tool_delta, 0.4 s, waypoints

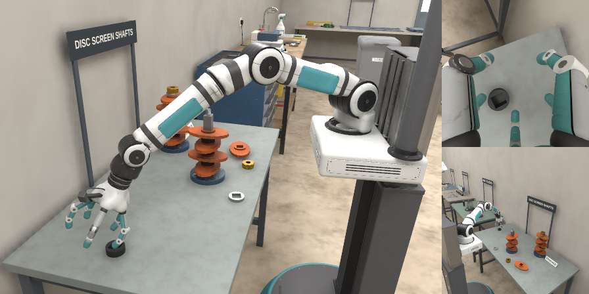R -326 616 809, -45 88 -15, -4 15 99, 119, tips 0 -67 147, 64 -21 147, 40 55 147, -40 54 147, -64 -21 147. Base. Camera 703, 1 41 91, 100 -2 0

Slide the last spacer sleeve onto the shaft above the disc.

R482508534499500499501t500499500i500500500m500500500r500500500l500500500 B500500500
